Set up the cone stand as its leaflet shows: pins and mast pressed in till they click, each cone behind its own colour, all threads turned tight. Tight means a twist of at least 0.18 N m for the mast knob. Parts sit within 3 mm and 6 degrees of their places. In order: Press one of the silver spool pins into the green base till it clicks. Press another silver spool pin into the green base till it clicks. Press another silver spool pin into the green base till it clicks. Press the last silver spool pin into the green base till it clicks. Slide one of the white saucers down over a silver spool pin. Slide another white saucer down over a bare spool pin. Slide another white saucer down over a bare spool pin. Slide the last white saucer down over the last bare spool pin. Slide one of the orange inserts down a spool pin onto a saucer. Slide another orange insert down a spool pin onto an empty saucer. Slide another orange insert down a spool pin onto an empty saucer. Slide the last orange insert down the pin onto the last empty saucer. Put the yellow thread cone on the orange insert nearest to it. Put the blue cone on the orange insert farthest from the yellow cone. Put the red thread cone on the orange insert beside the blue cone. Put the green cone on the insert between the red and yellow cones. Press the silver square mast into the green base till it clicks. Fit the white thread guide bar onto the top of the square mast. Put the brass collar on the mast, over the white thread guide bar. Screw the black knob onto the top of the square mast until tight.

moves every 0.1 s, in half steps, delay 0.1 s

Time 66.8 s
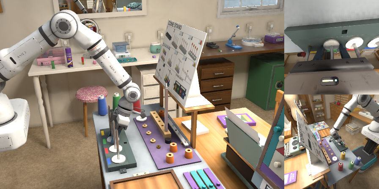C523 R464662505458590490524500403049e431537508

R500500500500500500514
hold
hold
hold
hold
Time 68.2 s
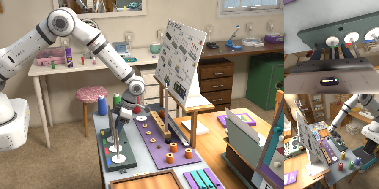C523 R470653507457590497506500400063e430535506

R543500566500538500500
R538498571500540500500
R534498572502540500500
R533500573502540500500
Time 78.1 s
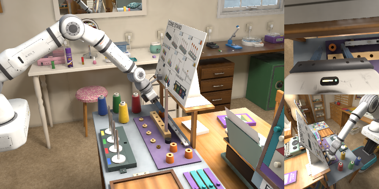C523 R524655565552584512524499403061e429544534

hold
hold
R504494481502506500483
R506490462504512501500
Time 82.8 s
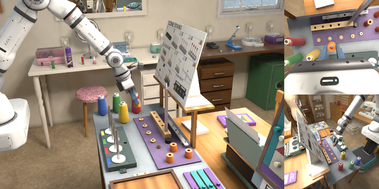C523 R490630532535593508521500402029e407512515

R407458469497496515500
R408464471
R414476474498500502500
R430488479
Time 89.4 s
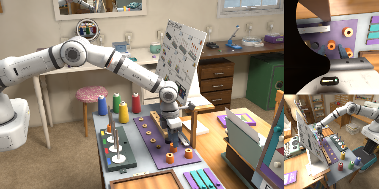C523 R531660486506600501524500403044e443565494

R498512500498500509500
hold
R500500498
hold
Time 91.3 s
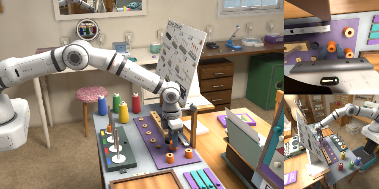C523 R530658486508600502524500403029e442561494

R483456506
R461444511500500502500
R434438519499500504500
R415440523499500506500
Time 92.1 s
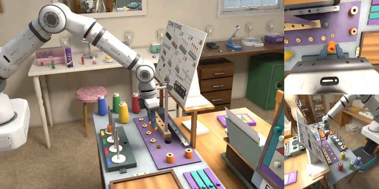C523 R507637493510600502524499403029e424527497

R402450528498500509500
R402452528
R399454526499500506500
R405462525500500508500
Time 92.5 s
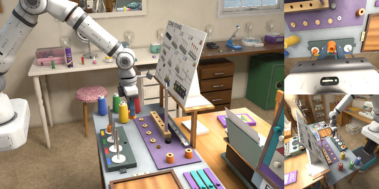C523 R485627500506600501524500403029e409512501

R419476522497500507500
R440494517499500506500
R463510510
R482516504
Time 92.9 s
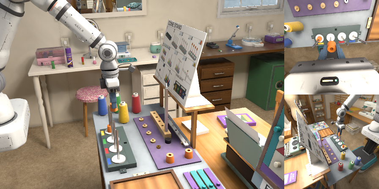C523 R467622505501600500524500403029e396503503

hold
R498502500498500500500
R500500500
hold
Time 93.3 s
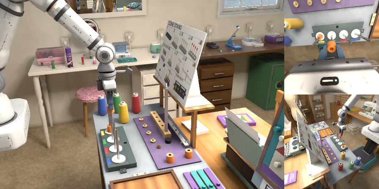C523 R465624505501600500524500403029e396503503

hold
R500512500500500500507
R502526500
R502538500
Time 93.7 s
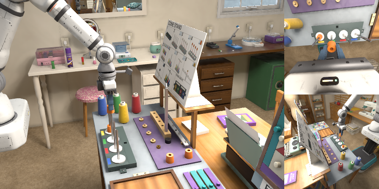C523 R465625505500600500524500403029e397504503

R500544500500500502500
R498546500497500515500
R498544500492500528500
R502542500491500535500
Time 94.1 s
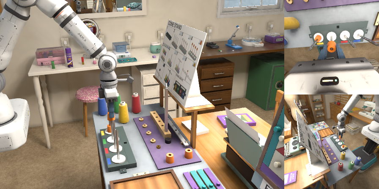C523 R465634505496600499524500403029e404509504

R500542500491500535500
R500542500491500535500
R498544500491500533500
R500554500495500522500
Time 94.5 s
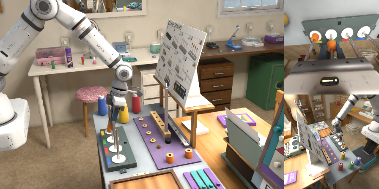C523 R466643505470595493524500403029e419521506

R500564500
R500556500
R498538500
R500516500
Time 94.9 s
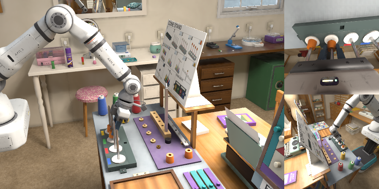C523 R466655505460591491524500403029e428532507

hold
R500500500
hold
R500500500500500500515
hold
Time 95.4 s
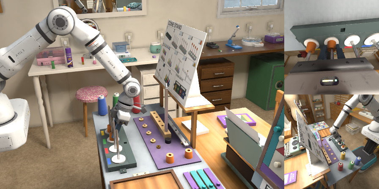C523 R466657505461592491524500403029e429533507

hold
hold
R500498500
R500484500
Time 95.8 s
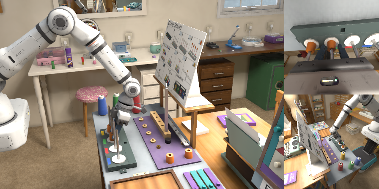C523 R466657505461592491524500403044e429534507

R500468500
R509456502
R521454503
R540468503
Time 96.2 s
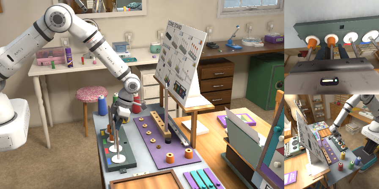C523 R467651505461592491524500403044e427530507

R559486499
R580498484500500500500
R597502466501500496500
R601504455504500483500
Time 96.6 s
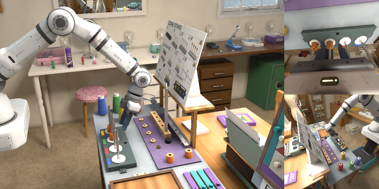C523 R479647504461592491524500403044e430535507

R601504449508500470500
R601502447509500465500
R603504446509500465500
R603506448509500465500
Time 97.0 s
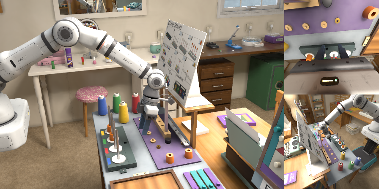C523 R501647494477597495524500403044e435543500

R601504449508500463500
R601506449508500463500
R602512451509500465500
R599520457507500466500
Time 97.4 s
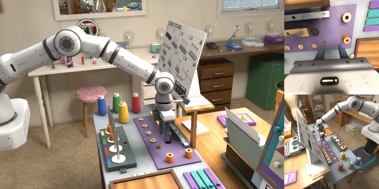C523 R523649483502600501524500403044e438551492

R591524465507500468500
R567524479505500476500
R543524490502500483500
R522516499502500489500
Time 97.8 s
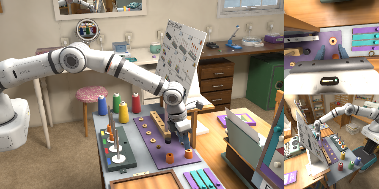C523 R541653475523597506524500403044e442565486

hold
hold
hold
R500524500
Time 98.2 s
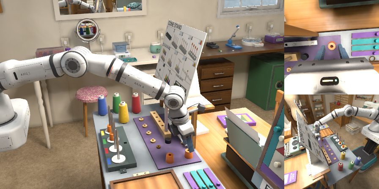C523 R544655475527596506524500403044e443567486

R500546500
R500538500
hold
hold
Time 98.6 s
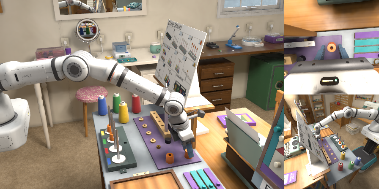C523 R544662475527596506524500403044e444571486

hold
R500500500500500500480
hold
hold
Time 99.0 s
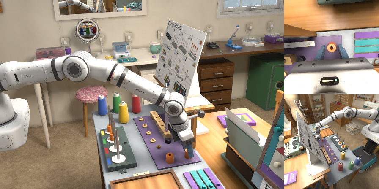C523 R544662475527596506524500403040e444571486

hold
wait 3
R500496500
R496488501
R482468502
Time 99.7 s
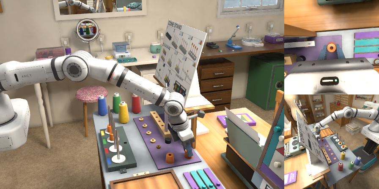C523 R544662475527596506524500403028e444571486

R466450503
R443438509
R421440512
R409442514
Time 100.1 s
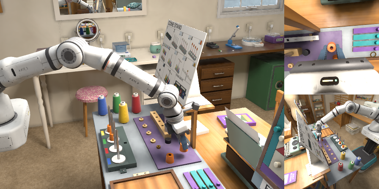C523 R537653476528596506524499403028e439555487

R405446515
R405450515
R405450515500502502500
R405450515
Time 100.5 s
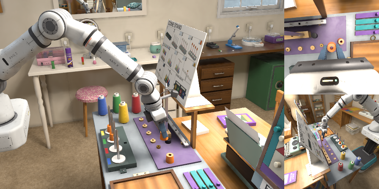C523 R517641479528596506524499403028e426531489

R405450515
R405452515
R403452515
R403454515
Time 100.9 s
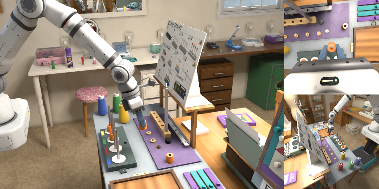C523 R496630483528596506523499403028e411514491

R407458515
R419470512
R433484511
R456504506
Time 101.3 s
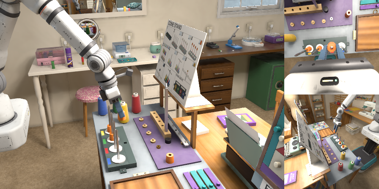C523 R476622486528596506523499403028e394502494

R476516503
R490514502
hold
R500500500
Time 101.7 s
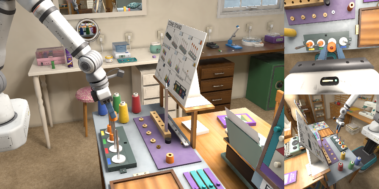C523 R470624487527596506523500403028e391501494

hold
hold
hold
R500512500500500500507
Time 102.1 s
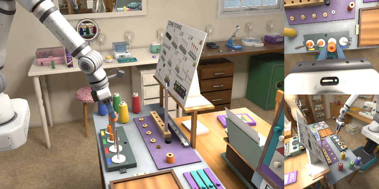C523 R470624487527596506523500403028e391501494

R500528500
R500540500
R498544500498500502500
R498538500497500515500
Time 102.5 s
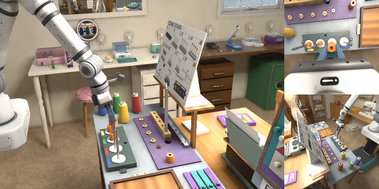C523 R470629487527596506523500403028e394503494

R500530500494500528500
R500524500491500535500
R500524500490500537500
R500524500490500537500
